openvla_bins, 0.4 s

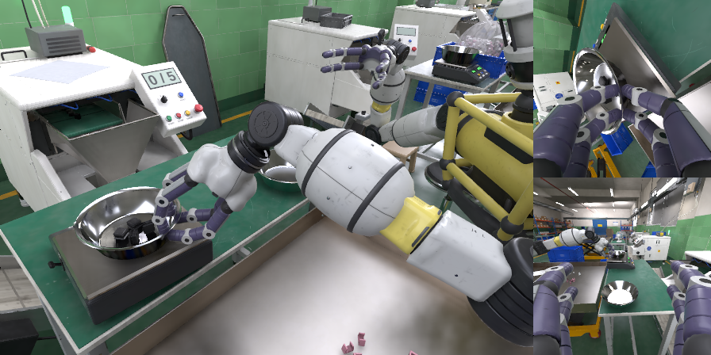R 320 -409 1307, -71 40 -57, -70 -42 58, 202, tips 29 -117 235, 29 116 235, -29 116 235, -29 -116 235. L -213 102 799, -69 60 41, 72 60 34, 1, tips 30 10 233, 29 -16 232, -29 -12 234, -29 12 233. Camera 680, 5 -85 -53

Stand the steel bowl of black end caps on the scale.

128 128 128 128 128 128 255 128 128 128 128 128 128 128 128 128 128 128 128 128 131 129 128 128 128 0 128 128 128 128 128 128 128 128 128 128 128 128
